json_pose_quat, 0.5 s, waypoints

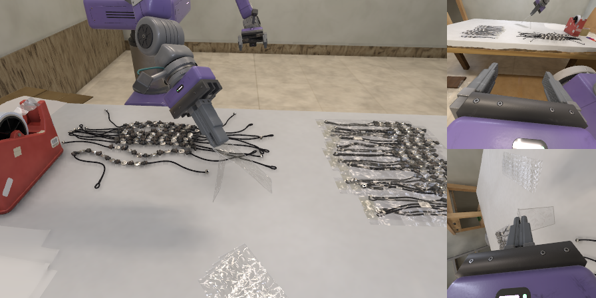R 335 -767 146, 53 -58 -62, -68 15 -72, 2. L 426 63 89, 0 -98 -19, -99 2 -13, 94. Camera 366 -1195 422, -4 82 -57, 100 5 1
{"right": {"position": [0.335, -0.767, 0.146], "rotation": [0.072, -0.492, 0.754, -0.429], "gripper": 0.002}, "left": {"position": [0.426, 0.063, 0.089], "rotation": [0.418, 0.507, -0.580, 0.480], "gripper": 0.094}}

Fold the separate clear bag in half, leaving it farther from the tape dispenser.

{"right": {"position": [0.384, -0.764, 0.165], "rotation": [0.194, -0.403, 0.709, -0.546], "gripper": 0.005}, "left": {"position": [0.425, 0.063, 0.089]}}
